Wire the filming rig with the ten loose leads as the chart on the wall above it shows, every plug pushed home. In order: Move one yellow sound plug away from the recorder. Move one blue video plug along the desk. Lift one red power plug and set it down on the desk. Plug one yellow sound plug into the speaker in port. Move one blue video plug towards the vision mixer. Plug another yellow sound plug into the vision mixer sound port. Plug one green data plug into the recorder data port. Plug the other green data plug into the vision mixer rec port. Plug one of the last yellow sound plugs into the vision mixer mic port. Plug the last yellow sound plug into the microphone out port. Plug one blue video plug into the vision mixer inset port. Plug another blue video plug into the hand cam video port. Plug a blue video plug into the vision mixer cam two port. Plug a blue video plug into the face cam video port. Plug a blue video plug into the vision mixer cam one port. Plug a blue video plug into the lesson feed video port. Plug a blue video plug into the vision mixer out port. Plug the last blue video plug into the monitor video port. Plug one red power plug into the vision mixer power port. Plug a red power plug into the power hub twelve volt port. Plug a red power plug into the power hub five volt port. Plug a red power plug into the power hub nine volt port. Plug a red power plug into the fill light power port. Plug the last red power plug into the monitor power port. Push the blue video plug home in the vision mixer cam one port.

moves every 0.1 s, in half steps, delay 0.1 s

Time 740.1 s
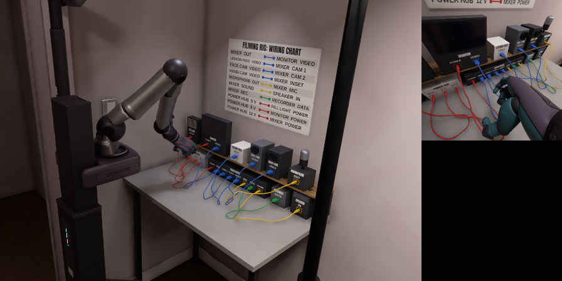C520 R475672667495584554600507498040t515509615i515584617m506544575r490540566l479539560e466556593

R522504353509450488500e458536268
R523504358511452488500e433548269
R524504362511454490500e408566269
R521504377508460492500e401578292
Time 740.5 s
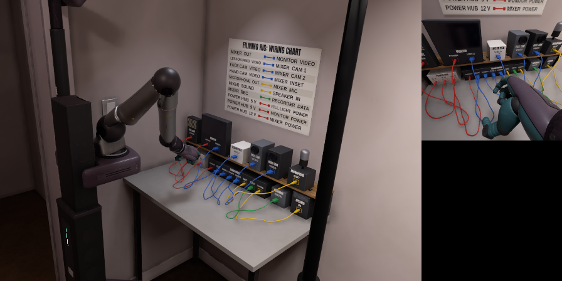C520 R478672645485582556597501525040t515509615i515584617m506544575r490540566l479539560e461560559

R517504401506470493500
R513504435503482495500
R508502467
R503500488500496498500
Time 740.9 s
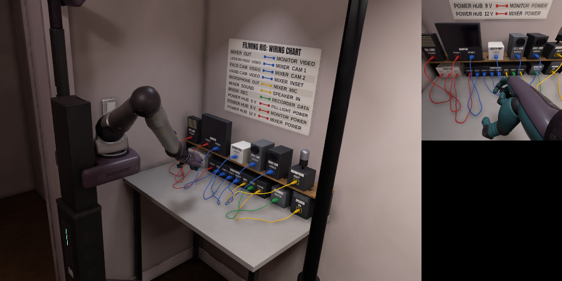C520 R480673630479580556592497540040t515509615i515584617m506544575r490540566l479539560e447572530

hold
hold
hold
hold
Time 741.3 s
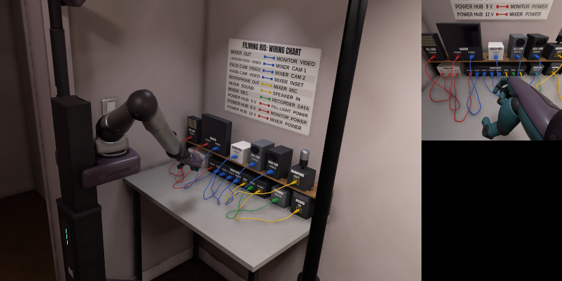C520 R481673629478580555591496541040t515509615i515584617m506544575r490540566l479539560e445574527

hold
hold
hold
hold
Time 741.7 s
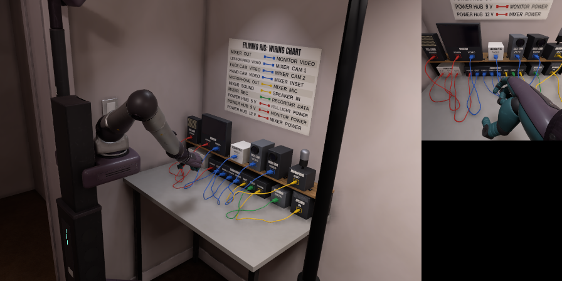C520 R481673629478580556591496541040t515509615i515584617m506544575r490540566l479539560e445574527

hold
hold
hold
hold
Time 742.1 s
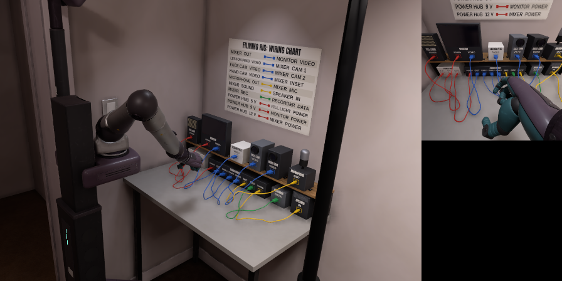C520 R481673629478580556591496541040t515509615i515584617m506544575r490540566l479539560e445574527

done
